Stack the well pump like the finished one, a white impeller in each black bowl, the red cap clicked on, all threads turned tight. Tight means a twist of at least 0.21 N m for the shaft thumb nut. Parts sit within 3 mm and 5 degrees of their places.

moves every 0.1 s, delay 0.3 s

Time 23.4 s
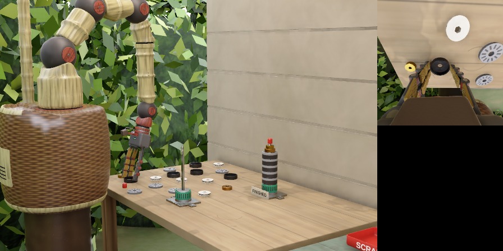C509 R435643810476596483558500419057e442473811

R503481494
R510469485
R516461475
R523460467
R526463463
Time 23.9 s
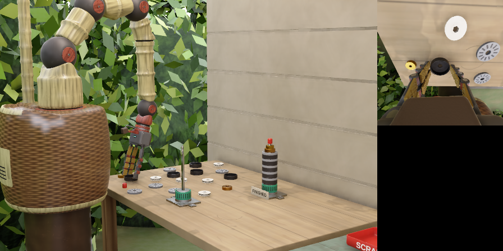C509 R436639809476596483559500419056e441469809

R527466461
R527467461
R527468461
R527468461
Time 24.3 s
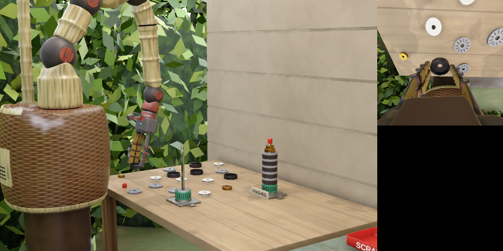C509 R445623796476596484558501419056e444455794

R528467460
R528467460
R528468460
R529469460
